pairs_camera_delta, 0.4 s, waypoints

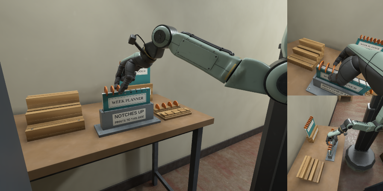R -98 -33 631, -42 89 15, -46 -35 82, 19, tips 20 29 148, 21 81 150, 8 54 76, -14 51 67. Base. Camera 1112, -1 -96 -27

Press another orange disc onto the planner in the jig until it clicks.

position x=-1 y=+0 z=+0 rotation rx=+0.1 ry=+0.0 rz=-0.2 grip=+2 thumb thumb_x=+0 thumb_y=-2 thumb_z=+0 index index_x=+0 index_y=+2 index_z=+0 middle middle_x=+0 middle_y=+0 middle_z=+0 ring ring_x=+0 ring_y=+0 ring_z=-1 | base forward=+0 left=+0 turn_left=+0.0
